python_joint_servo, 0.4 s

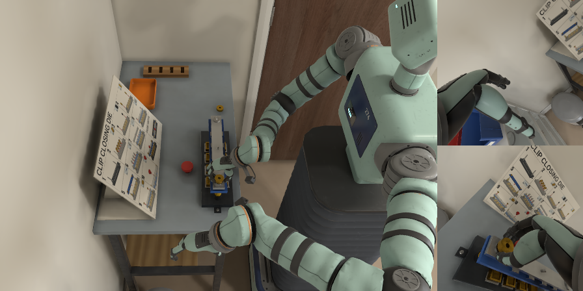R joints 34 8 -51 100 39 -125 115, 425 -4 140, 1 0 -100, 97 -25 1, 26, tips 13 20 104, 21 59 106, 4 59 105. L joints 86 86 -90 112 83 -58 73, 498 323 323, 0 0 -100, -100 0 0, 81, tips 13 10 103, 18 -89 104, 3 -90 105. Torso joints 368. Base. Camera 504 681 1195, -6 -61 -79, -100 3 5
right.servo_j([0.595, 0.147, -0.883, 1.739, 0.675, -2.182, 2.014])
right.gripper.move(0.026)
right.move_thumb(0.013, 0.020, 0.104)
right.move_index(0.021, 0.059, 0.106)
right.move_middle(0.004, 0.059, 0.105)
left.servo_j([1.508, 1.504, -1.577, 1.963, 1.447, -1.015, 1.274])
left.gripper.move(0.081)
left.move_thumb(0.013, 0.010, 0.103)
left.move_index(0.018, -0.089, 0.104)
left.move_middle(0.003, -0.090, 0.105)
torso.move(0.368)
base.move(0.000, 0.000, 0.000)

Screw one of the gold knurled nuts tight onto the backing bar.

right.servo_j([0.792, 0.528, -1.069, 1.839, 0.904, -1.377, 1.114])
right.gripper.move(0.035)
right.move_thumb(0.013, 0.015, 0.104)
right.move_index(0.020, 0.063, 0.106)
right.move_middle(0.005, 0.064, 0.105)
left.servo_j([1.509, 1.507, -1.576, 1.963, 1.452, -1.015, 1.270])
torso.move(0.366)
